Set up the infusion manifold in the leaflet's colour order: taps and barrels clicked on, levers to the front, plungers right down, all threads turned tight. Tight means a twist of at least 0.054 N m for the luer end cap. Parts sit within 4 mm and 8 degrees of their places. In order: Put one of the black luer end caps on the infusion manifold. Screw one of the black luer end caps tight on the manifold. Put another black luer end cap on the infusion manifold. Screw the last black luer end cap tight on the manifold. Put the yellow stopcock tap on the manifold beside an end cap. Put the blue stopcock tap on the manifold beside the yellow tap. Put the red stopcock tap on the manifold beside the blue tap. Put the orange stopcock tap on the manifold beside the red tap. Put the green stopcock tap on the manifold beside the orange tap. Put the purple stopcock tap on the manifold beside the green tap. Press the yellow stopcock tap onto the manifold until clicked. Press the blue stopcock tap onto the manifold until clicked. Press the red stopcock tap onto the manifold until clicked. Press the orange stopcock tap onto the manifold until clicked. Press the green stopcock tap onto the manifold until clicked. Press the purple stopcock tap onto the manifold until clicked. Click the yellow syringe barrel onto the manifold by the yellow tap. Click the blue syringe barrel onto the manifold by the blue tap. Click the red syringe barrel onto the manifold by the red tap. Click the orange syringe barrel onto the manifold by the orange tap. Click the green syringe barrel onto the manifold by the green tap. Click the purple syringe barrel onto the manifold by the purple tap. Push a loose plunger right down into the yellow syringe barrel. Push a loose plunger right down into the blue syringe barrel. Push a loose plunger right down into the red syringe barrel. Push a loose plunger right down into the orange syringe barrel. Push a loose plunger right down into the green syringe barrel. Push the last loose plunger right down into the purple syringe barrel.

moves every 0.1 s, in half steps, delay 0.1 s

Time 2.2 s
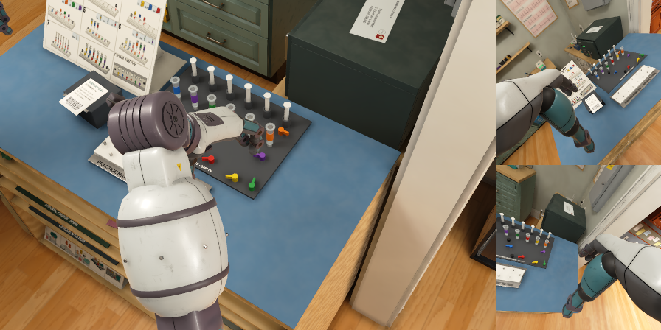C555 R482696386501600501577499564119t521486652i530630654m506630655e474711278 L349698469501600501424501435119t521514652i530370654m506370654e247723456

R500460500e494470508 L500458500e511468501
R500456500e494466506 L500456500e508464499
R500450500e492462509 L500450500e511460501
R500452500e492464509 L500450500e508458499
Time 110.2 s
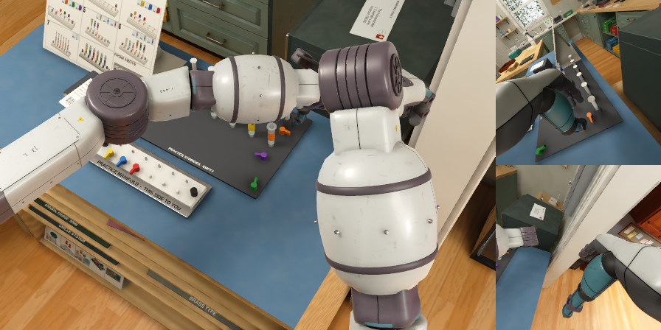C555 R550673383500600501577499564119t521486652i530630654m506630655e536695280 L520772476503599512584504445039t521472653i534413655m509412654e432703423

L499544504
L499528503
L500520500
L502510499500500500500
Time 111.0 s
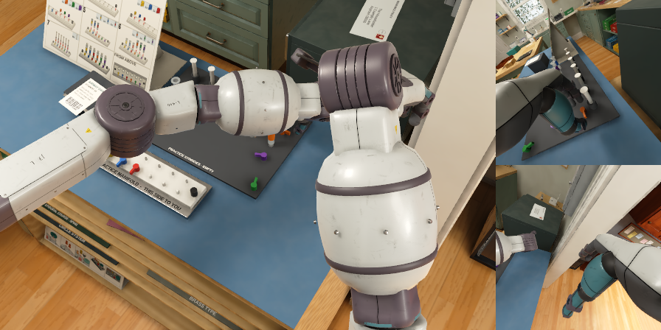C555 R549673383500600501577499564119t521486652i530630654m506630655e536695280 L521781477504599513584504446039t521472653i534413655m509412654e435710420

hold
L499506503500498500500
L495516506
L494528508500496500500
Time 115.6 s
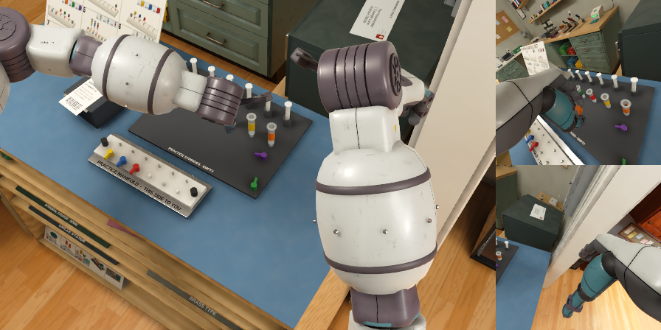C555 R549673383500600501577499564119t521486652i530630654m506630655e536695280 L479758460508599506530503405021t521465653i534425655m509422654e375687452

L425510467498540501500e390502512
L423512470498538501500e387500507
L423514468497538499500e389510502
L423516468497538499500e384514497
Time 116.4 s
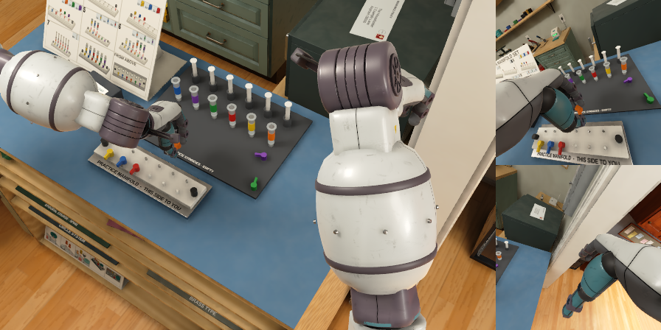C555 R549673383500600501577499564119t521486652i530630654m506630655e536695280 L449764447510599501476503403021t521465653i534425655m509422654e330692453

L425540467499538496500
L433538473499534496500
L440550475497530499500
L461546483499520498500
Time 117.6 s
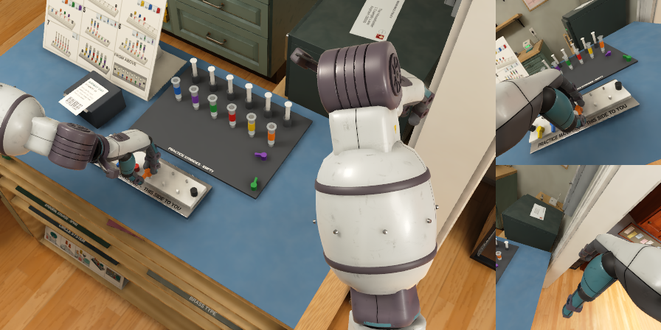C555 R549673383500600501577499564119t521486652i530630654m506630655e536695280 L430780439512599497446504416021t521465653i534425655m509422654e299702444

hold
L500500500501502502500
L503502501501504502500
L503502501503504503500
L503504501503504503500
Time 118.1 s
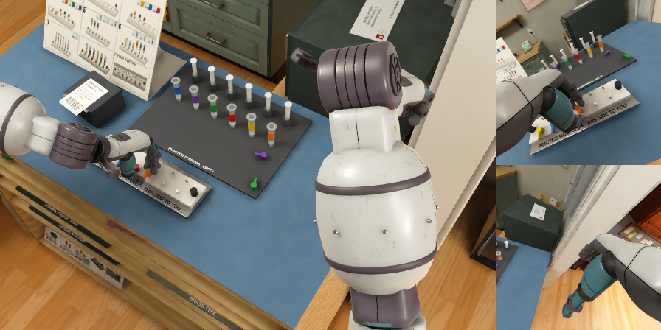C555 R549673383500600501577499564119t521486652i530630654m506630655e536695280 L431780439511599497445504417021t521465653i534425655m509422654e299701444

L503510501
L501514502
L500516500
L500514500
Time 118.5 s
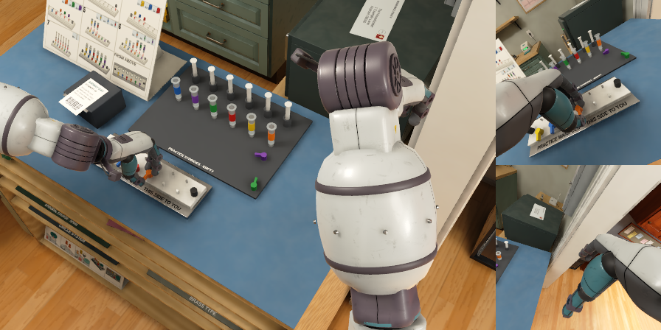C555 R549673383500600501577499564119t521486652i530630654m506630655e536695280 L431782439510599498444504418021t521465653i534425655m509422654e300702444

L500510500
Lt501492498m500502499
hold
Lt501490498m500503500
hold
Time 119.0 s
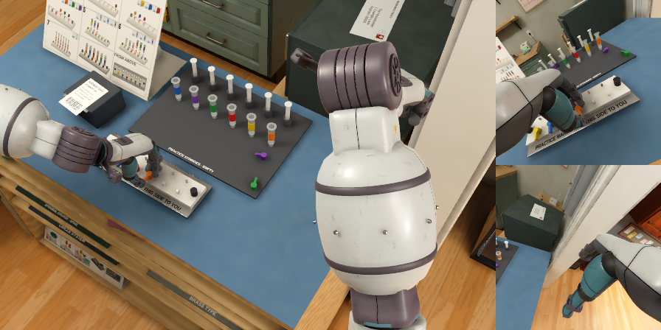C555 R549673383500600501577499564119t521486652i530630654m506630655e536695280 L431784439510599498444504418021t521465653i534425655m509422654e301702445

Lt500495499i500503500m500502500
Lt500501500i500501500m500500499
L500502500i500499500m500499499
Lt500501500
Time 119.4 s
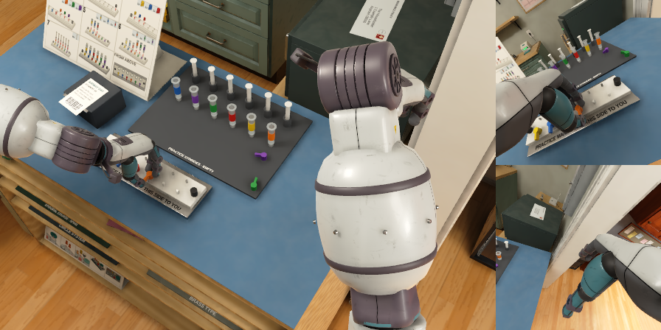C555 R549673383500600501577499564119t521486652i530630654m506630655e536695280 L431784439510599498444504418022t521465653i534425655m509422654e301702445

Li500498500m500498500
Lt500501500m500498500
Lt500505500i499494500m500494501
Lt500507500i499489500m500492501
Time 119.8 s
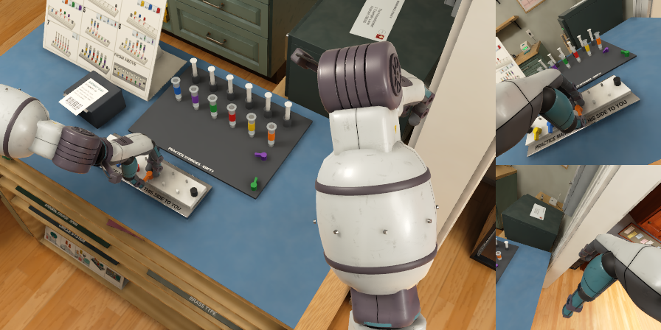C555 R549673383500600501577499564119t521486652i530630654m506630655e536695280 L431784439510599498444504418025t521467653i534423655m509420654e301702445

Lt500504500i499491500m500495501
Lt500501500i500496500m500498500
Lt500498500
hold
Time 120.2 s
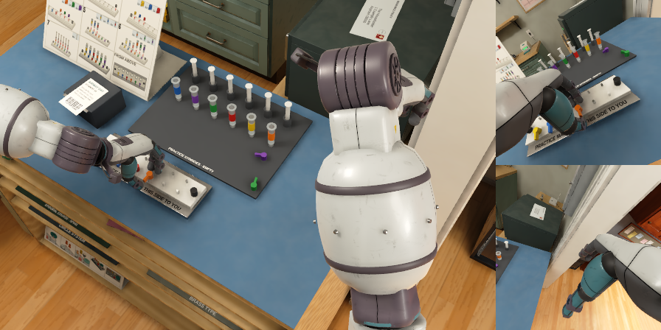C555 R549673383500600501577499564119t521486652i530630654m506630655e536695280 L431784439510599498444504418037t521471653i533414655m509414654e301702445

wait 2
L500494500
L500482500
L504470501500504500500t500501500i500499500m500499500e493488498
L509460501500512500500e492484496
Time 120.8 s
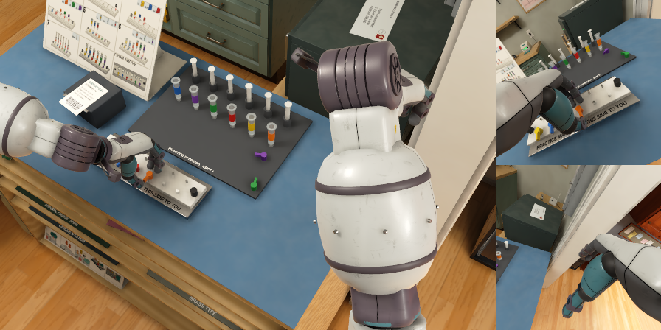C555 R549673383500600501577499564119t521486652i530630654m506630655e536695280 L431782439510599498443504418036t521470653i533414655m509414654e300702444

L517460501503522501500
L525468500503530501500
L532476500502536499500
L534482500502538499500
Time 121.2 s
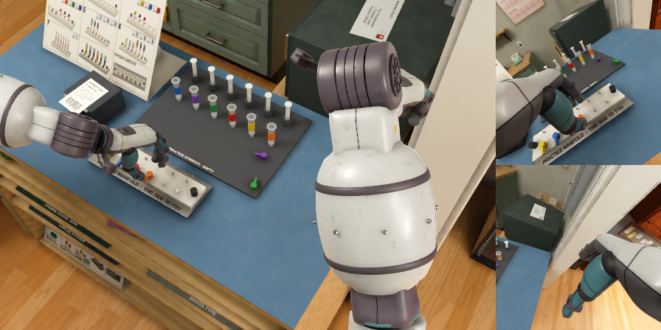C555 R549673383500600501577499564119t521486652i530630654m506630655e536695280 L435775439509600498431505428038t521471653i533413655m509413654e299699444

L534484500504538499500
L534488500504540501500
L532490502503540501500
L534492500502540499500e519484508
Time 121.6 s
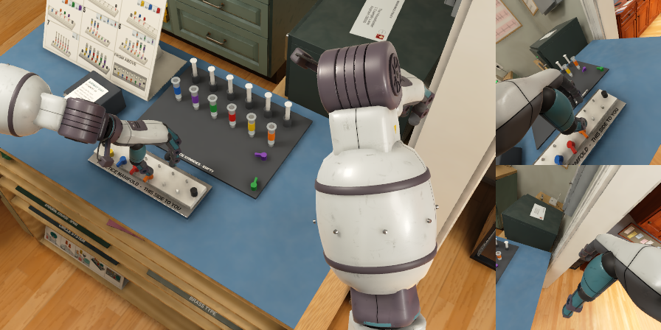C555 R549673383500600501577499564119t521486652i530630654m506630655e536695280 L441772439508600498413506450038t521471653i533413655m509413654e301698445

L534494500502538499500e522482510
L534494502502538499500e526488510
L534494502502538499500e531492511
L534496500502540499500e535492512
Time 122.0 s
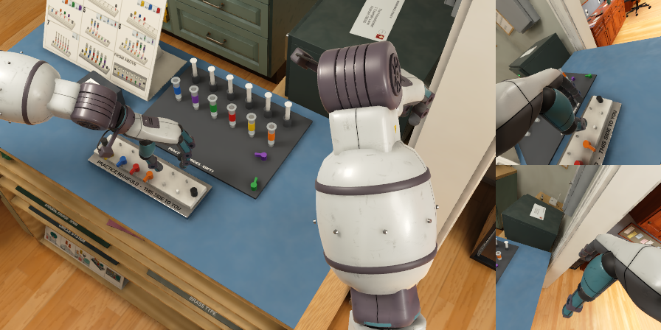C555 R549673383500600501577499564119t521486652i530630654m506630655e536695280 L448770439507600498403506475038t521471653i533413655m509413654e306696447

L532496500502540499500e535488512
L534496500502540499500
L534498500502538499500
L534498500503540501500
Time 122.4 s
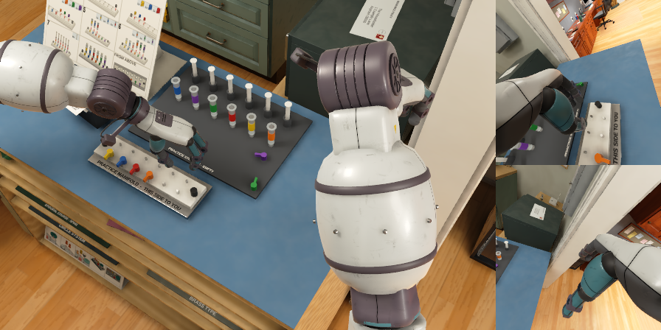C555 R549673383500600501577499564119t521486652i530630654m506630655e536695280 L455770439506600498400506503038t521471653i533413655m509413654e314693449

L534498502503540501500
L534498502502540499500
L534500500500538500500e554502512
L534500500500538500500e556502512
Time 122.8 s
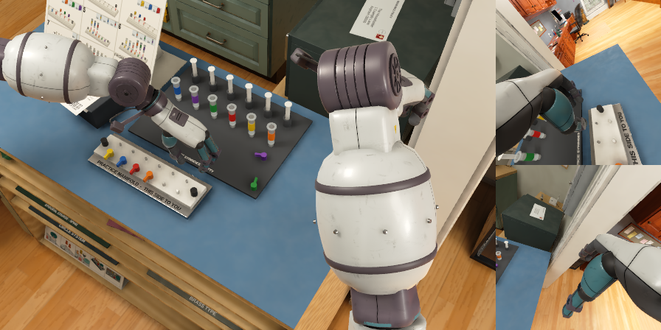C555 R549673383500600501577499564119t521486652i530630654m506630655e536695280 L462769439505600498405506531038t521471653i533413655m509413654e324693452

L534502500503540501500
L534504500503540501500
L535500499502540499500
L534502500500540500500
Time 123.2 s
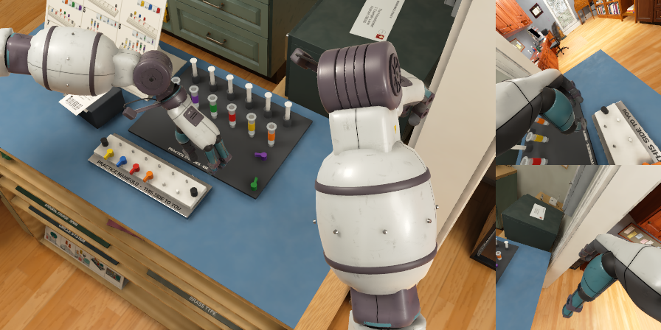C555 R549673383500600501577499564119t521486652i530630654m506630655e536695280 L468769439504600497417505556038t521471653i533413655m509413654e335695454

L534502500501540502500e571508505
L534502500503538501500e570504503
L535502499502538499500e571506500
L533504498500538500500e575512499
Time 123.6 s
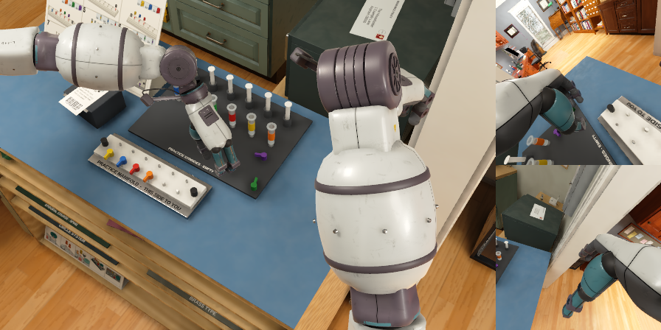C555 R549673383500600501577499564119t521486652i530630654m506630655e536695280 L475770439503600497435504576038t521471653i533413655m509413654e349697455

L534504500501540502500e578510496
L534508500503540501500e578510494
L535504499503540501500e577508490
L534506500501538502500e578508488
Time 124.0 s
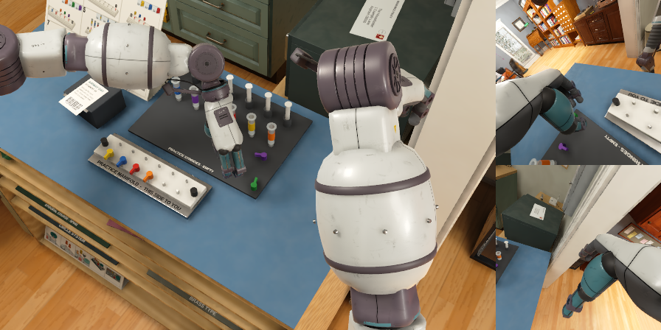C555 R549673383500600501577499564119t521486652i530630654m506630655e536695280 L482771439502600497459504591038t521471653i533413655m509413654e364699455

L535506499501538502500e581508485
L534508500500538500500e581508483
L534508500502540499500
L534510500503540501500
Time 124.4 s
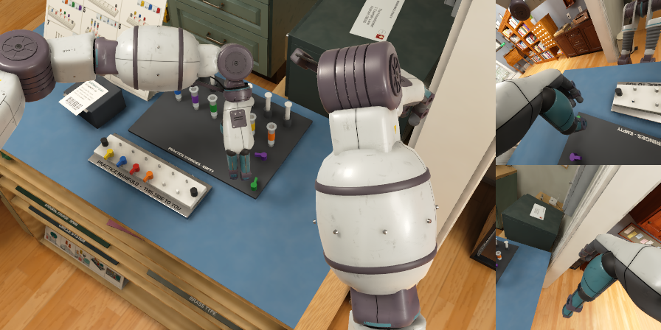C555 R549673383500600501577499564119t521486652i530630654m506630655e536695280 L489772439501600496485504599038t521471653i533413655m509413654e380702452

L533514498503540501500
L535516499501538502500
L534516500501536502500e580506466
L532520500503534501500e573504466
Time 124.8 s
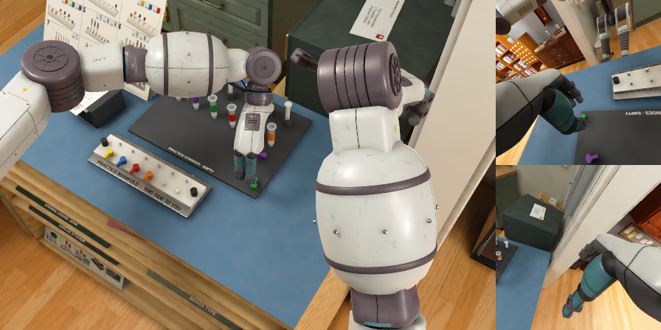C555 R549673383500600501577499564119t521486652i530630654m506630655e536695280 L495774439500600496513504599038t521471653i533413655m509413654e396704447

L523520501502528499500e560506472
L515526500503520501500
L508524499502510499500
L504522499502504499500
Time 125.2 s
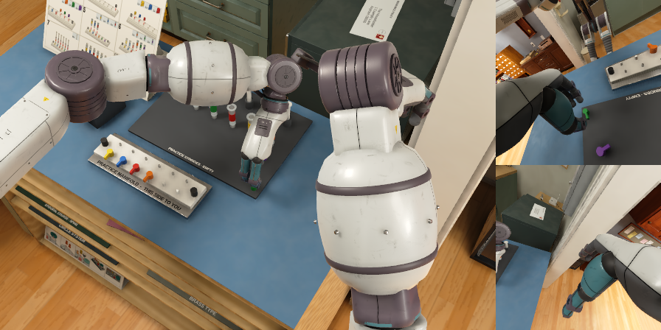C555 R549673383500600501577499564119t521486652i530630654m506630655e536695280 L500779439499600497531504595038t521471653i533413655m509413654e408706441

L501516502
L500508500
L500506500
L500502500
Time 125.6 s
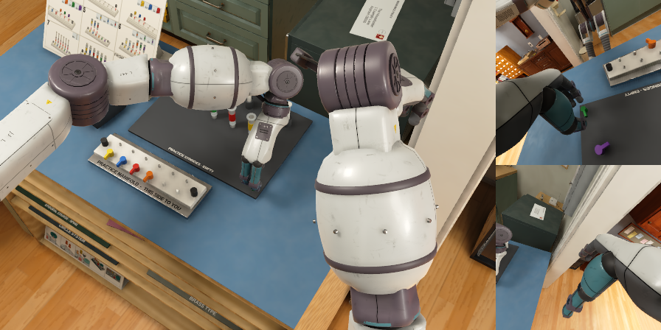C555 R549673383500600501577499564119t521486652i530630654m506630655e536695280 L500782439499600497531503595038t521471653i533413655m509413654e409708440

hold
hold
L497506497
L494514494
L494526494500498500500
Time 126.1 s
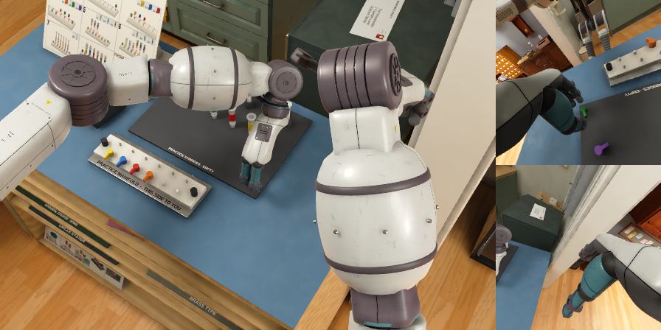C555 R549673383500600501577499564119t521486652i530630654m506630655e536695280 L500783439499600497531503595038t521471653i533413655m509413654e409708440

L496532495
L497532497
L499524496e504506499
L500510500
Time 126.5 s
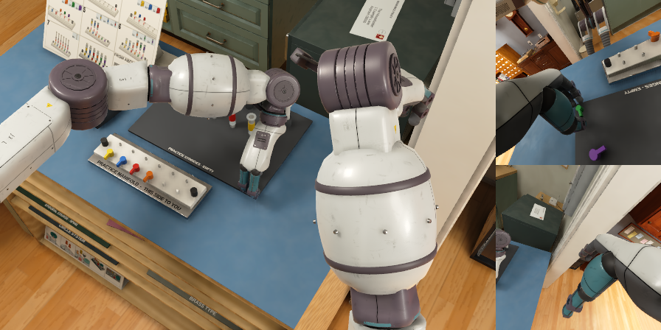C555 R549673383500600501577499564119t521486652i530630654m506630655e536695280 L499789438499600497531503595038t521471653i533413655m509413654e408711440

hold
hold
Lt500498500i500503500m500502500
Lt500494500i500506500m500505500
Li500506500
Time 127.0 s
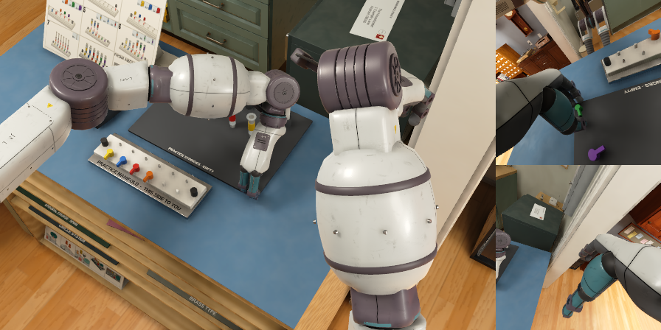C555 R549673383500600501577499564119t521486652i530630654m506630655e536695280 L499789438499600497531503595038t521471653i533413655m509413654e408711440

Lt500495500i500506500m500505500
Lt500495500i500506500m500505500
Lt500496500i500506500m500505500
Lt500500499i500507500m500505500
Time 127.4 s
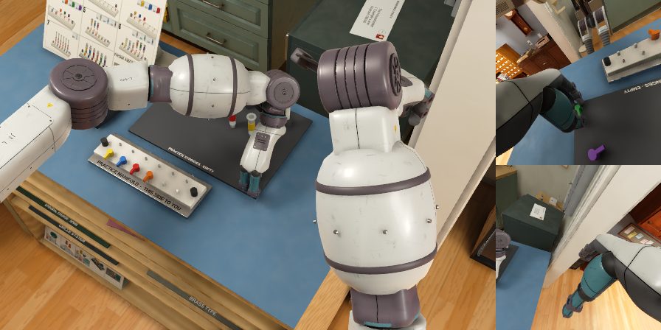C555 R549673383500600501577499564119t521486652i530630654m506630655e536695280 L499789438499600497531503595025t522466654i534421655m509419655e408711440

Lt500496499i500502499m500501499
Lt500492498i499502499m500501499
Lt501487497i499502498m500502498
Lt501489498
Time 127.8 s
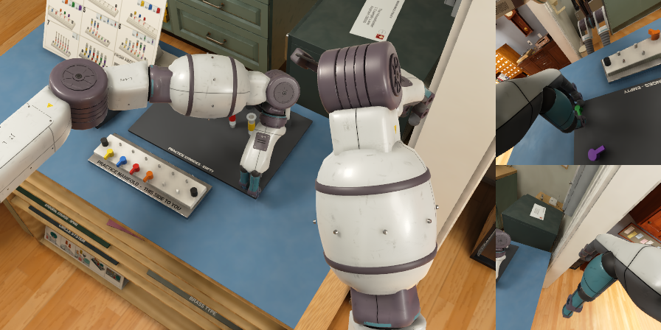C555 R549673383500600501577499564119t521486652i530630654m506630655e536695280 L499789438499600497531503595023t521465653i534423655m509421654e408711440

Li499505498m500505498
hold
Li499506499
hold
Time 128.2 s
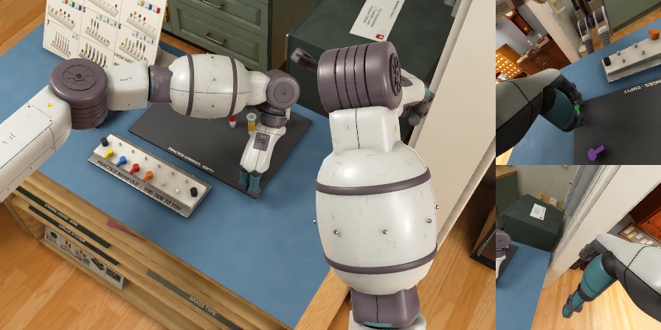C555 R549673383500600501577499564119t521486652i530630654m506630655e536695280 L499789438499600497531503595021t522463653i533423654m509421654e408711440

hold
hold
L500488500
L497476499500496500500
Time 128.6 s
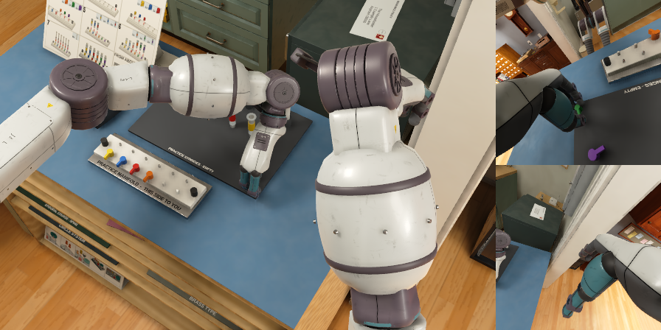C555 R549673383500600501577499564119t521486652i530630654m506630655e536695280 L499789438499600497531503595021t522464653i533423655m509421654e408711440

L491464499501488502500
L482462497501476502500
L475462500500468500500e436476531
L471470501500462500500e429478533
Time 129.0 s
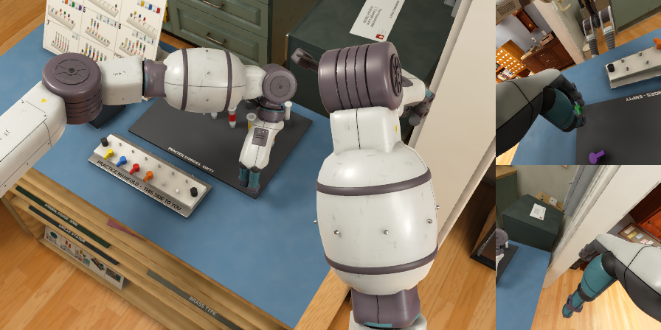C555 R549673383500600501577499564119t521486652i530630654m506630655e536695280 L497783437498600498523502597021t521464653i533423655m509421654e404708443

L470476499500460500500e424482531
L470484497500458500500e423488529
L472484498500458500500e422486525
L470488499500458500500e421490523
